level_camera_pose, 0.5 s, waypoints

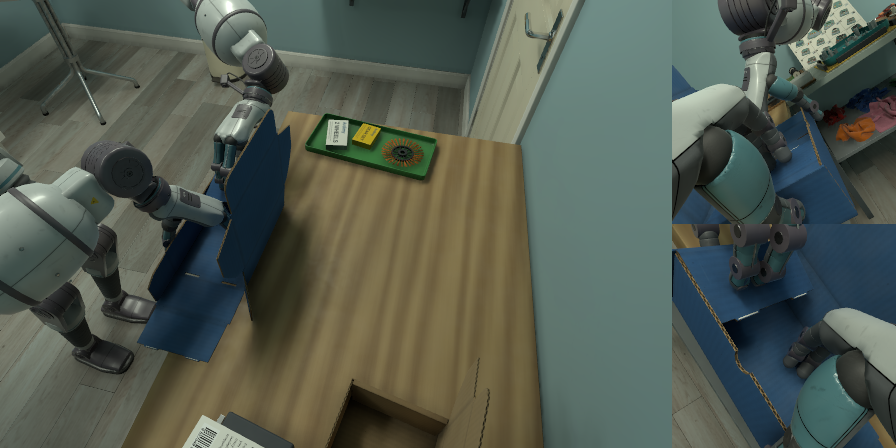R -275 695 502, -18 98 -9, 96 19 22, 99, tips 21 -2 153, 29 119 154, 6 117 154. L -224 652 653, -11 90 -42, 23 44 87, 44, tips 21 -26 153, 30 -89 155, 6 -91 155. Base. Camera 1529, 0 78 63, 100 0 0
R431674375482598491596519522099t500500500i500500500m500500500 L444663413489590458523544587044t500500500i500500500m500500500 B500500500

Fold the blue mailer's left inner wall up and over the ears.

R431676375478597490595524521096t500502500i501495501 L444664413491593465523536590041t501498500m500503500
